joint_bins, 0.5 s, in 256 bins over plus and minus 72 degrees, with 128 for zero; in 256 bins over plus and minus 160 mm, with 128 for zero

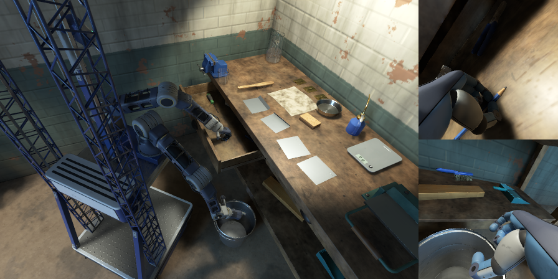R joints 107 108 11 66 -61 -38 44, 261 -642 403, 53 2 -85, 11 -99 5, 29, tips 13 10 91, 13 68 92, 5 36 62, -8 34 55. L joints -70 66 -15 80 -58 4 88, 547 -428 698, 0 0 -100, -79 62 0, 0, tips 14 -28 90, 16 -44 91, 5 -37 60, -8 -34 53. Torso joints 466. Camera -486 -771 1822, 64 28 -72, 41 -91 1

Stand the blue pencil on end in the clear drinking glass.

128 128 128 128 128 128 128 94 128 128 128 128 128 128 128 128 128 128 128 128 124 123 121 134 129 118 129 0 129 126 128 129 130 127 128 128 126 128 127 126 128
